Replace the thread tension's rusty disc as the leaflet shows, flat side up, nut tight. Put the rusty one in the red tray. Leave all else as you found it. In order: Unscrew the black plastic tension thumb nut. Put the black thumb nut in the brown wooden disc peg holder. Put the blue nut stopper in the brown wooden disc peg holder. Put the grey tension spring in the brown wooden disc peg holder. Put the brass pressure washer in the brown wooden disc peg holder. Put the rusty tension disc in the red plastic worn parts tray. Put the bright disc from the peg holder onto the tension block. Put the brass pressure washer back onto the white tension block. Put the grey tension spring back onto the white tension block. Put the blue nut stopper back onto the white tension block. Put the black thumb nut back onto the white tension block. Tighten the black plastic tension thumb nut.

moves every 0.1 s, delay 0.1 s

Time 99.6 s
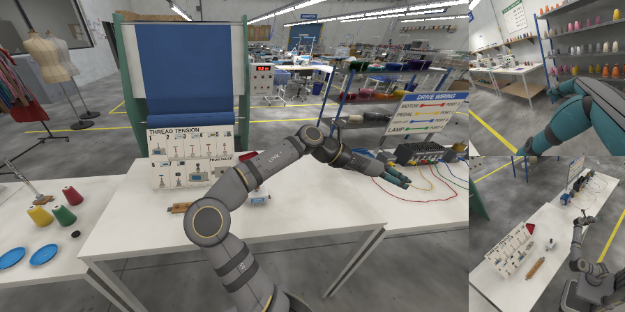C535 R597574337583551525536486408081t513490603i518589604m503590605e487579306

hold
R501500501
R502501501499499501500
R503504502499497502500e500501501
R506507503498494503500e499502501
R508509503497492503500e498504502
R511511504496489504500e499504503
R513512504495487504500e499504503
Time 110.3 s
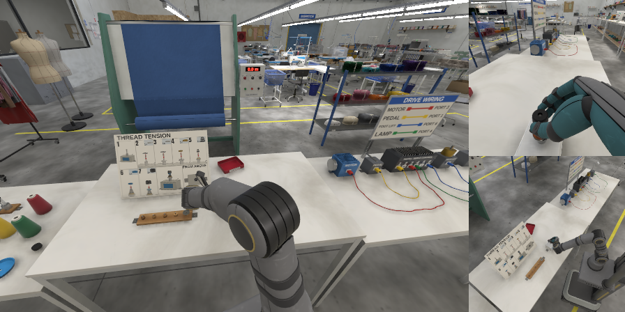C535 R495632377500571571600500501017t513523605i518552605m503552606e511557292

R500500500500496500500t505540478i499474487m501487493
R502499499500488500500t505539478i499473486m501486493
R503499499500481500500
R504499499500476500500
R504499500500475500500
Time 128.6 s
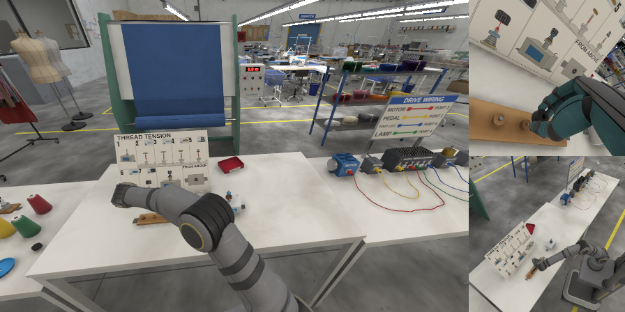C535 R428644366500600500538500593015t513524605i518552605m503550606e487576303

R502513499
R501511499
R501507500
hold
hold
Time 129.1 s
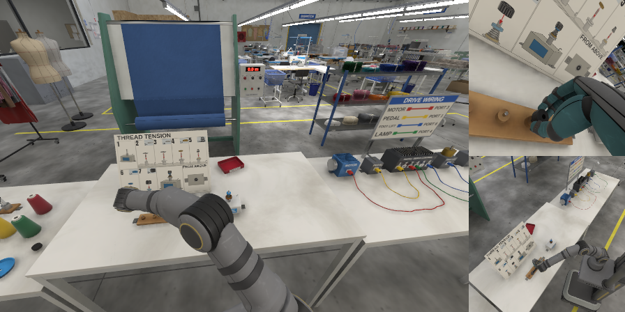C535 R429648365500600500538500593015t513524605i518552605m503550606e487577304

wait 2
R501500500
R501501500
R501502500
R501503501
R501503501
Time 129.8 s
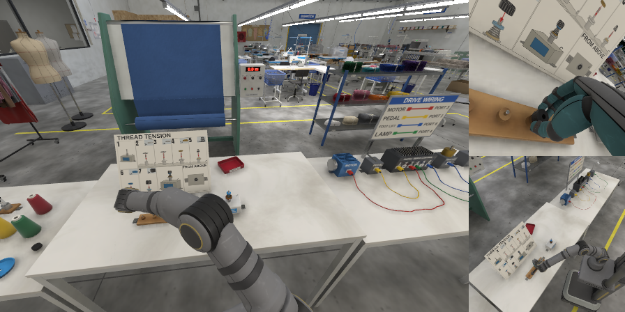C535 R429649365500600500538500593015t513524605i518552605m503550606e487577304

R501504501
R501505500
R501505500t499508498m500495498
R501504500
hold
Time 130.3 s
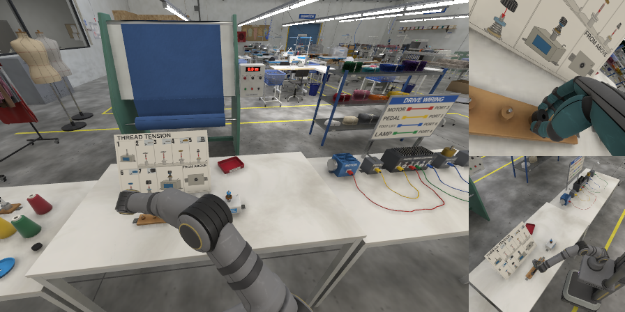C535 R429651365500600500538500593015t513524605i518552605m503550606e486577304

hold
hold
Rt499504499i500498500m500498499
Rt499500500i500499500m500500501
Rt500499500i500501500m500501500
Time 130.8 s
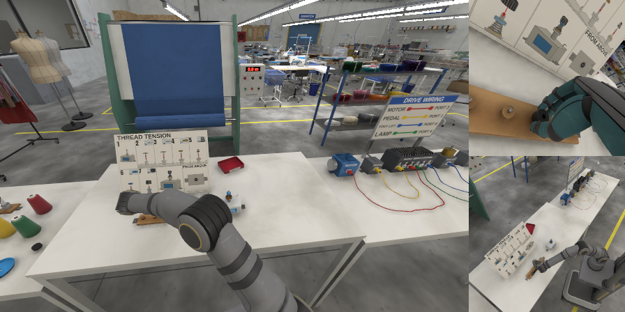C535 R429651365500600500538500593016t513523605i518553605m503550606e486577304

Rt500499500i500502500m500502500
Rt500498500i500503500m500502500
Rt500497500i500503500m500503500
Rt500493500i500507500m500511499
Rt500496500m500510499
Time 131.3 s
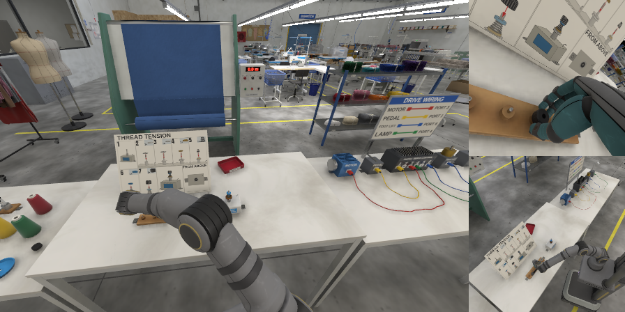C535 R429651365500600500538500593022t513520605i518556605m503554606e486577304

Rm501506499
hold
hold
hold
R501495501
R501487501
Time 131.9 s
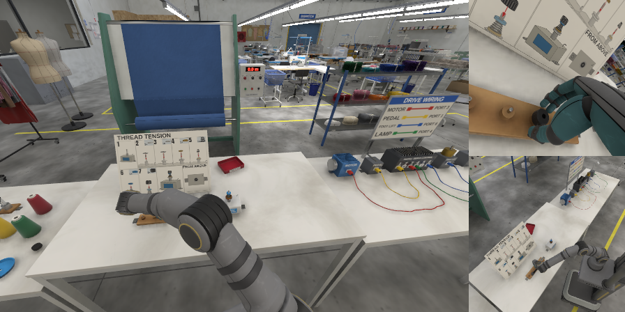C535 R429651365500600500538500593032t513517605i518561605m504562605e486577304

R501481500
R501478500
R501482500
hold
hold
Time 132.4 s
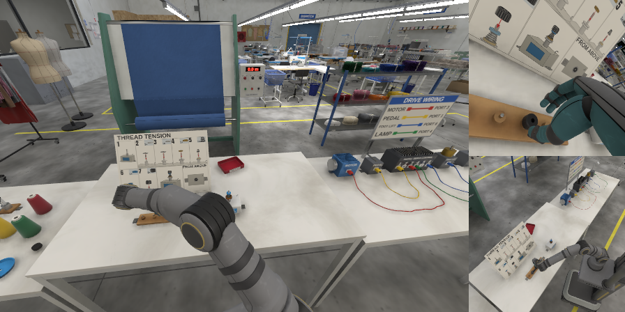C535 R429644365500600500538500593032t513517605i518561605m504562605e488576303

hold
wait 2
Rt500497501i499504501m500497498
Rt500489501i498513501m500486489
Rt500480500i496522500m501476473
Rt500478498i496522497m501480466
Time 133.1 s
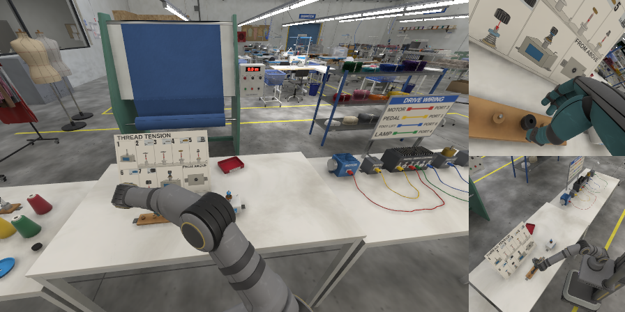C535 R429644365500600500538500593042t513506606i516575607m504546592e488575303

Rt500483498m501490471
Rt500491498m501498487
Rm501499495
Rm500500497
hold
R502498501t500503501i500498500
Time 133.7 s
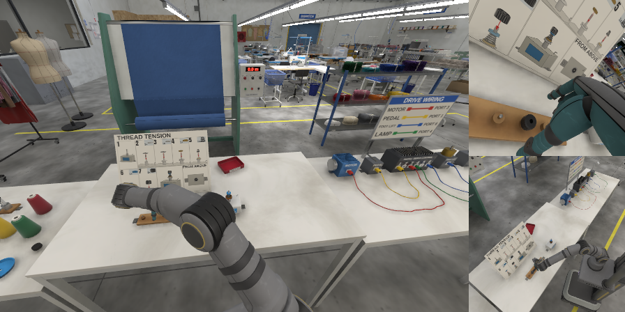C535 R429644365500600500538500593058t512490603i513585605m505536563e488575303

R510497501502502502500t500508501i500492500
R520495501504505505500t500511501i500490500
R533492502507509508500t500513500i500492499e521474484
R543489502510512510500t500511500i500492499
R549488502511514512500t500511500i500489500
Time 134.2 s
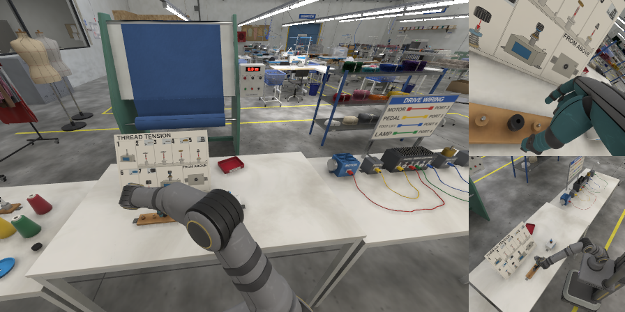C535 R435642366494600506543497590039t513503605i513573605m505536563e492571301

R552488502512515512500t500512500i500488500
R553488503512516512500t500510500i500493500
R554488503512516512500t500509500i500495500
R554488502512515512500t500501499i500495499
R553488502512515512500t501509498i501486497m500500498
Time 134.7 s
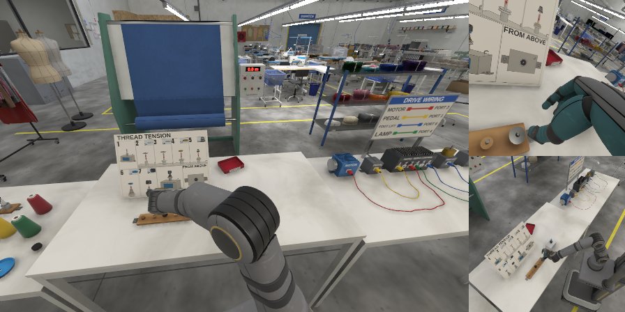C535 R459636367479593529565491576017t513518605i513560605m505536562e507558289

R553489502512515512500t500499500i499500500m500501500
R553489503512516512500t501509499i501494499m500500499
R553489503512516513500t499499501i499506501m500500501
R552489503513516513500
R552489503513515512500i499505501
